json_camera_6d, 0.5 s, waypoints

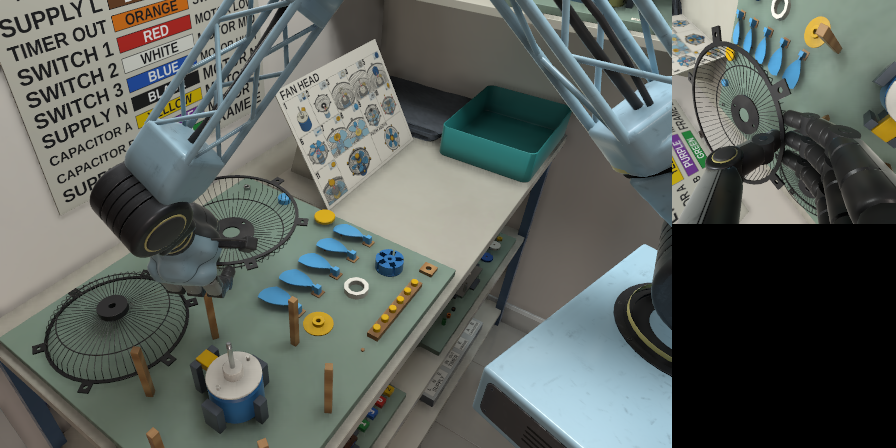R -203 66 845, 4 30 95, -10 95 -29, 0, tips 0 -12 175, 30 7 177, 0 10 178, -30 7 177. Base. Camera 763, 2 -78 -63
{"arm": {"position": [-0.203, 0.066, 0.845], "rotation": [0.995, 0.080, -0.065, -0.096, 0.951, -0.294], "gripper": 0.000, "thumb": [0.000, -0.012, 0.175], "index": [0.030, 0.007, 0.177], "middle": [0.000, 0.010, 0.178], "ring": [-0.030, 0.007, 0.177]}, "base": [0.000, 0.000, 0.000]}

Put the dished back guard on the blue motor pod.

{"arm": {"position": [-0.173, 0.154, 0.667], "rotation": [0.995, 0.070, -0.069, -0.088, 0.951, -0.295], "gripper": 0.000, "thumb": [0.000, 0.007, 0.165], "index": [0.030, 0.000, 0.174], "middle": [0.000, -0.002, 0.173], "ring": [-0.030, 0.000, 0.174]}, "base": [0.000, 0.000, 0.000]}
